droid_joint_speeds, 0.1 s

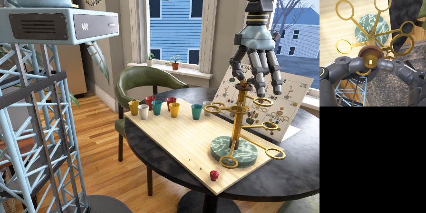R joints -64 88 -84 115 -88 -85 -167, 657 129 308, 0 0 -100, 43 -90 0, 21, tips 0 -27 159, 30 101 173, 0 18 161, -30 101 174. Torso joints 737. Base. Camera 452 -563 513, -11 91 -41, 99 12 -1

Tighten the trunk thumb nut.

[0.01, -0.04, 0.03, -0.01, -0.04, 0.04, 1.55, 0.96, 0.000, 0.000, 0.000, 0.000, 0.000, 0.000, 0.000, 0.000, 0.000, 0.000, 0.000, 0.000, 0.001, 0.000, 0.000, 0.00]
